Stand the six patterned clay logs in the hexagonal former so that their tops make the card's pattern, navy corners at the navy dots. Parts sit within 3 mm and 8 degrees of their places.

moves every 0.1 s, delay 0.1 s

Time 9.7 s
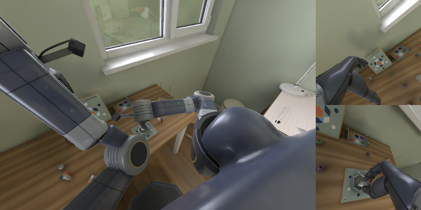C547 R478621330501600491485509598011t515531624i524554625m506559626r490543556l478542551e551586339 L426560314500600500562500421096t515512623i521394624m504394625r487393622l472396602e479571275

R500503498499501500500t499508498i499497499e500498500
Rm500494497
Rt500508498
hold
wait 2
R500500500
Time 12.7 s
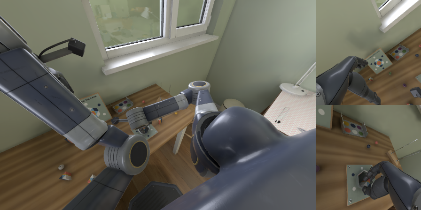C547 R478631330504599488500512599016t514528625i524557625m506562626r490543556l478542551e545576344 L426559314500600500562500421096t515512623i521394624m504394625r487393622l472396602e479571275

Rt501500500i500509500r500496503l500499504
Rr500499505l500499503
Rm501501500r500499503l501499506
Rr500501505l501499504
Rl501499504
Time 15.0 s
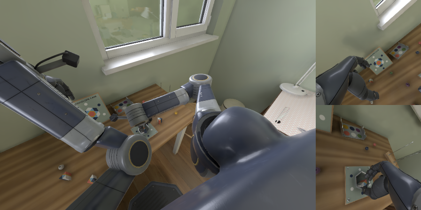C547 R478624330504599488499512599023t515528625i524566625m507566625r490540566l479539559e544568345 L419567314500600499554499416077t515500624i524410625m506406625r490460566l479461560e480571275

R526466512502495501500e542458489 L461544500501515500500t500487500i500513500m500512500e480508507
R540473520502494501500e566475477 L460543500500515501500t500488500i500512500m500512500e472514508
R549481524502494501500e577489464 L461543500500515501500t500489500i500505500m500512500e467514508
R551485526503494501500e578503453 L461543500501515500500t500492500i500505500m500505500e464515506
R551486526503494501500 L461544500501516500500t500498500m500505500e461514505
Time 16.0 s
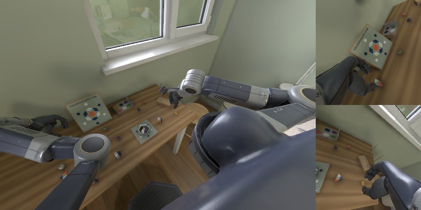C547 R523603354502600496478504597023t515528625i524566625m507566625r490540566l479539559e601554303 L380615316501600500500500400032t515476624i523430625m506429625r490460566l479461559e449582278

R527492514502496501500e505551482 L492521500500506501500
R531492515502496501500e493577491 L495521499500506500500
R536492518501496500500e485575497 L497519499500505500500
R532495515501496500500e484551498 L499512499500503500500
R523499510e489529499 L499504499
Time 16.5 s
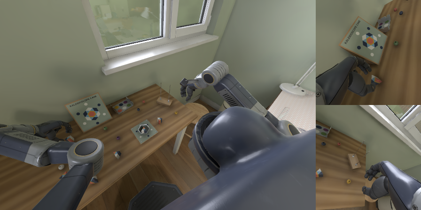C547 R540599364500600499471501596023t515528625i524566625m507566625r490540566l479539559e601582293 L377626316500600499490499401035t515478624i524428625m506428625r490460566l479461559e443586276

R513501504501499499500e494514500
hold
hold
R499499499500500500500
Lt500498500i500501500m500502500
L500504498t500495500i500504500m500505500
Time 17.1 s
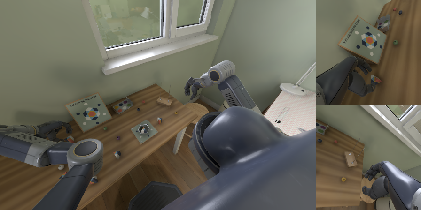C547 R544599366500600500469500595023t515528625i524566625m507566625r490540566l479539559e598590292 L377626316500600500489500401035t515478624i524428625m506428625r490460566l479461559e443587276

L499511498
L499513499t500495500i500504500m500505500
L499510499t500496500i500504500m500505500
L500505499t500496500i500504500m501505500
Lt500496500i500504500m501505500
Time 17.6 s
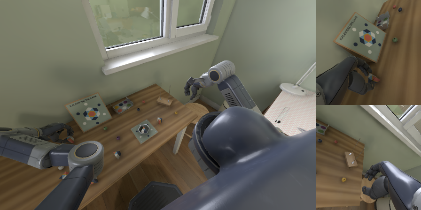C547 R544599366500600500469500595023t515528625i524566625m507566625r490540566l479539559e598590293 L376631316500600500489500401023t515472624i524433625m506435625r490460566l479461559e443589275

L500500499t500496500i500505500m500505500
Lt500496500i500505500m500505500
Lt500501500i500503500m500506500
Li500499500m500506500
Lm500507499
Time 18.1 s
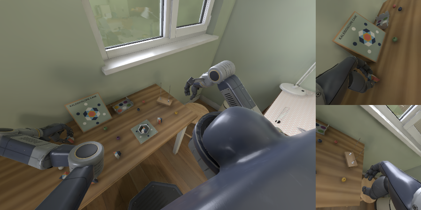C547 R544599366500600500469500595023t515528625i524566625m507566625r490540566l479539559e598590293 L376632316500600500489500401014t515469625i524438626m507441626r490460566l479461559e443589275

Lt500497499i500501500m500502499
Lt500492498i499504499m500503498
L500492498t500488497i499507498m499504497r500500497l500499498
L501480499t500487497m499506497l501500497
L508467501501499500500t500491498i499505499m499505498r500500497l501500497
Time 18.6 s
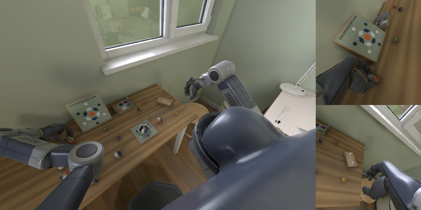C547 R544599366500600500469500595023t515528625i524566625m507566625r490540566l479539559e598590293 L376631316500600500489500401013t516469624i524438625m507445626r490460565l479461559e443589275

L519458503500497500500r500500497l501500498e518484507
L535467505500496500500r500500497l500500498e533488505
L550484508500496500500t500490497i499505498m500505497l500500498e547499498
L557496510500496500500t500489497i499506498r500500497l500500498e553507491
L558500511500496500500t500488497m500506497l500499498e552508486
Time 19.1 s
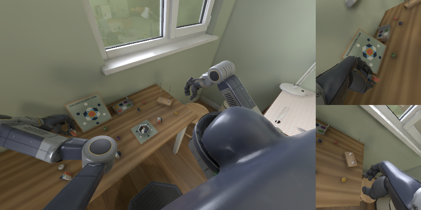C547 R544599366500600500469500595023t515528625i524566625m507566625r490540566l479539559e598590292 L391615319500600500495500400011t516468624i524439626m506445625r490460560l479461555e457584277

L558501510500496499500r500499498l500499498e550508482
L558500510499496499500r500499498e547506479
L558499510499496500500l500499499e544505476
L557499510500497500500e541504474
L557499510500497500500r500499499l500499499e537504472
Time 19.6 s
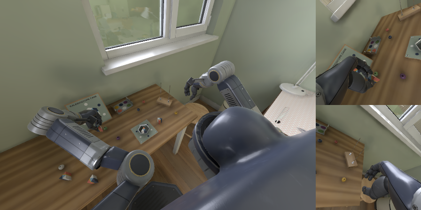C547 R544600366500600500469500595023t515528625i524566625m507566625r490540566l479539559e597590292 L423615325500600500503500400011t516468625i524439625m506445625r490460557l478460552e484588267

L558500510500496500500e533504471
L558500511500496500500t500490497m500505498r499499499l500499499e529503471
L558499511500496500500t500489496m500506497r499498499e525501473
L554500509500496500500t499490497m500505498e520500476
L548502508501497500500i499505499e515501480
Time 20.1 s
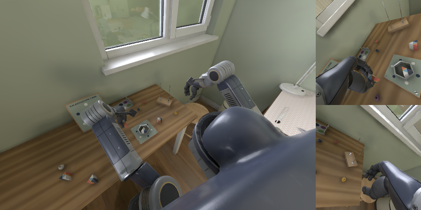C547 R544600366500600500469500595023t515528625i524566625m507566625r490540566l479539559e597590293 L455615332500600500510500400011t516468624i524439625m506445625r490458556l478458551e501590251

L535505506501498499500t499492498m500504498
L522508503500498499500i499504499
L510507501
hold
hold
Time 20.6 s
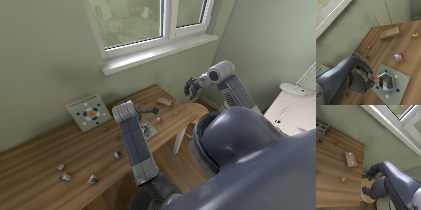C547 R544599366500600500469500595023t515528625i524566625m507566625r490540566l479539559e597590293 L472618335500600500514500401012t515468624i524439626m506445626r490457556l478458551e506591244

L500506497501502500500
L501513497502503500500
L501515497
L501512498
L501509498
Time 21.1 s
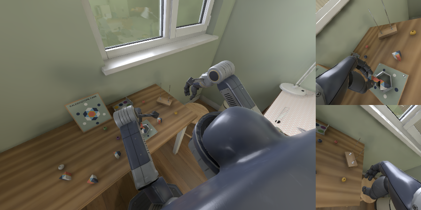C547 R544599366500600500469500595023t515528625i524566625m507566625r490540566l479539559e597590293 L472623335500600501511501401012t515468624i524439626m506445625r490457556l478458551e505595242

L502506498500500499500
L501507498
L500509498
L499509499e500501498
L499507499
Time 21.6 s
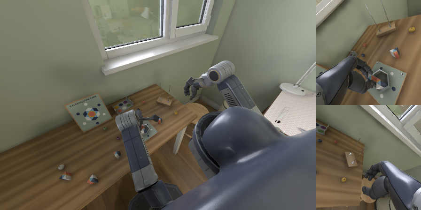C547 R544599366500600500469500595023t515528625i524566625m507566625r490540566l479539559e597590293 L473628334501600501512501401012t515468624i524439626m506445626r490457556l478458551e504597240

L500504499
L500502499
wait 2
Lt500496499i500502499m500502499
Lt500501500i500501500m500501500
Lt500502500i500498500m500498500
Lt500503500i500497500m500497500
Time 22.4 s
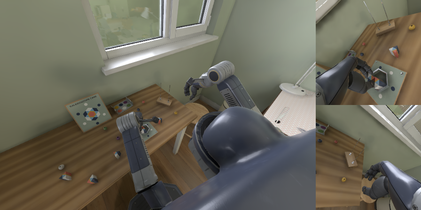C547 R544600366500600500469500595023t515528625i524566625m507566625r490540566l479539559e597590293 L472631335501600501512501401013t515470625i524439626m506444626r490457556l478458551e504598240

Lt500503500i500496500m500496500
Lt500503500i500496500m500490500r500501502l500501501
Lt500501500r501503503l501503503
Li500499500m500495500r500502506l500501504
Lt500499500i500501500r500501504l501501503
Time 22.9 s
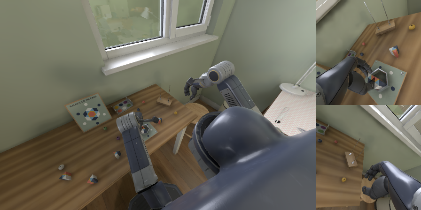C547 R544600366500600500469500595023t515528625i524566625m507566625r490540566l479539559e597590293 L472631335501600501512501401024t515473624i524434626m506435625r490459558l478460553e504598240

Ll501501506
Lr500499504
hold
Lr500500502
Lr500500502
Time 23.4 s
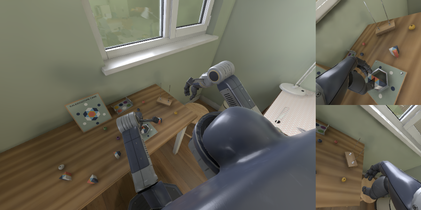C547 R544600366500600500469500595023t515528625i524566625m507566625r490540566l479539559e597590293 L472631335501600501512501401023t515472624i524435626m506434625r490459565l479461559e504598240

Lr500501501
L500495499t500506500i500494500m500494500
L500488499
L496480497
L491474493i500498500m500498500
L481477484500501500500
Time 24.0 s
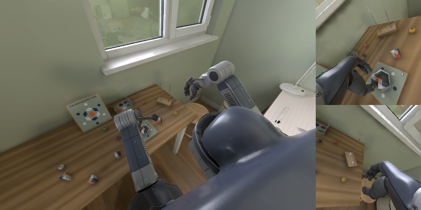C547 R544600366500600500469500595023t515528625i524566625m507566625r490540566l479539559e597590293 L471625334501600502512501401034t515478625i524429626m506429625r490460566l479461559e505596241

L468488473e500499502
L459497466500502500500e497504502
L457499464e493507504
L457499465499501501500e489507508
R500499499 L458500465499501501500e487506511
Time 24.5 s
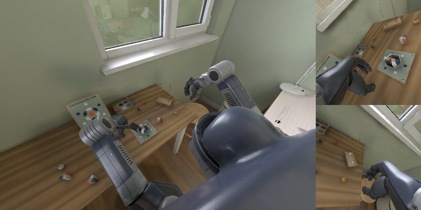C547 R544599366500600500469500595023t515528625i524566625m507566625r490540566l479539559e597590293 L452620319501600502509502400035t515478624i524429626m506428626r490460566l479461559e504596243

L458500465499502500500e485505515
L457500464e481504520
L457499465500501500500e477504522
L457500465500501500500e472504524
L457500465499502500500e466503526
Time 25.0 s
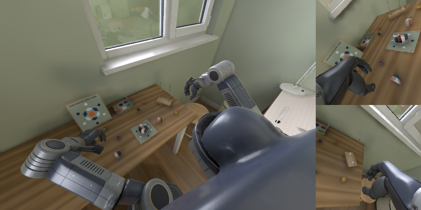C547 R544599366500600500469500595023t515528625i524566625m507566625r490540566l479539559e597590293 L429620300500600501507501400035t515478624i524429626m506428626r490460566l479461559e495599251

L457500464e461502527
L457500464499501500500e456502526
L458500465500501500500e451502523
L461503468500502500500e452503516
L466510471e460500511
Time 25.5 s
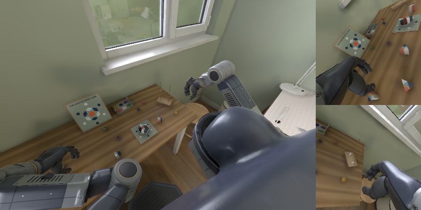C547 R544599366500600500469500595023t515528625i524566625m507566625r490540566l479539559e597590293 L406620281500600501504501400035t515478624i524429626m506428626r490460566l479461559e472601265

L475514478e475498508
L487515489e490501502
L495512496e499503498
L499506498
hold
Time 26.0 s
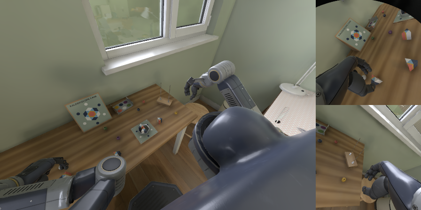C547 R544599366500600500469500595023t515528625i524566625m507566625r490540566l479539559e597590293 L397627273500600500503500400035t515478624i524429626m506428626r490460566l479461559e460601268

hold
L500505499t500495500i500505500m500505500
L500511498500501500500t500494500i500506500
L500511498i500506500m500506500
L500508499t500495500i500506500m500506500
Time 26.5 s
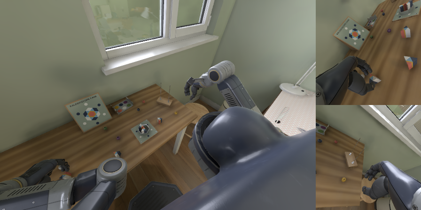C547 R544599366500600500469500595023t515528625i524566625m507566625r490540566l479539559e597590293 L397630273500600500502500400026t515473624i524433626m506433626r490460566l479461559e461603267

L500504500t500496500i500506500m500506500
L500501499t500496500i500506500m500506500
L500500499t500496500i500507500m500506500
Lt499500500m500506500
Li499501499m500506499
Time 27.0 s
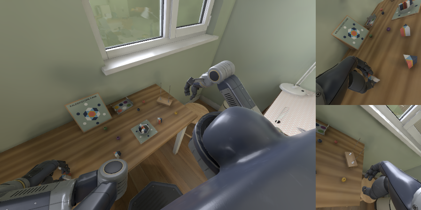C547 R544599366500600500469500595023t515528625i524566625m507566625r490540566l479539559e597590293 L397632273500600500502500400014t515469625i525441626m506441626r490460566l479461559e461604266

Lt500500499m500507499
Lm500507499
Lt501493499i500504500m500502499
L500498499t501488498i499507499m500502498r500500498l500499498
L500489498t501484496i499509498m499504497r500500497l501500497
